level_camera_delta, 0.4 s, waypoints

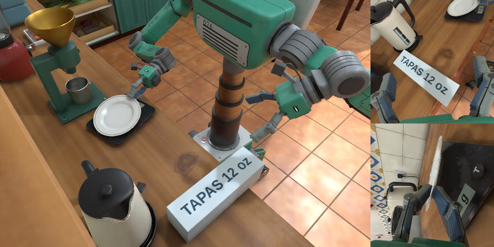R -209 665 737, -55 23 -80, 13 97 19, 5. L 153 469 437, -78 63 2, 9 8 99, 116. Camera 731, -1 74 67, 100 1 0

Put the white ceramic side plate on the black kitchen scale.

R500521500521500486495 L500500500500500500500
